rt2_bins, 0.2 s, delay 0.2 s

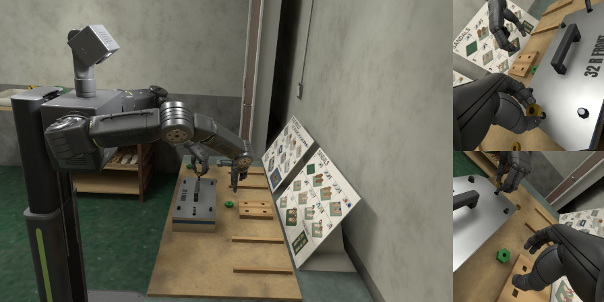R 570 48 129, 0 0 -100, 0 100 0, 44, tips 13 11 104, 20 68 105, 6 68 105, -8 34 55, -18 33 50. L 424 199 110, 1 1 -100, -87 50 0, 18, tips 12 -24 104, 20 -54 105, 6 -55 106, -8 -35 47, -18 -35 43. Base. Camera 486 -1098 714, 4 93 -36, 100 -2 6

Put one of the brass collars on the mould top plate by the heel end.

0 128 128 128 128 128 128 115 128 128 128 128 128 128 128 128 128 128 128 128 128 128 128 128 128 121 128 128 128 244 128 133 130 129 126 129 128 125 130 128 128 128 128 128 128 128 128 128
